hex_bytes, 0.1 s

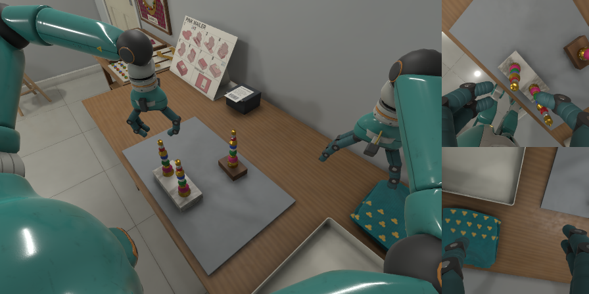R 307 417 345, -1 100 1, -80 -1 59, 126, tips 0 -75 146, 12 74 147, -12 74 147. L -183 430 491, 0 100 0, 99 0 -12, 55, tips 0 36 136, 12 -36 139, -12 -36 138. Base. Camera 642, -1 71 71, 100 2 0

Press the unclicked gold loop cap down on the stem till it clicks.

8008008008008008000008008008008008008008008008008317FE7258008008007B48008008008007F08088007EE80B800800800
